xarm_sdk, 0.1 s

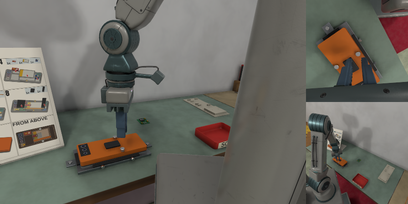R 236 312 86, 0 -1 -100, -100 -2 0, 16. Base. Camera -196 232 325, 94 1 -34, 3 -100 5
arm.set_servo_cartesian([235.6, 311.6, 86.4, -179.9, -0.7, -88.7])
arm.set_gripper_position(127)
base.move(0.0, 0.0, 0.0)

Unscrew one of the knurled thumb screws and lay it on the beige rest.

arm.set_servo_cartesian([233.8, 310.8, 74.5, -179.9, -0.7, -88.7])
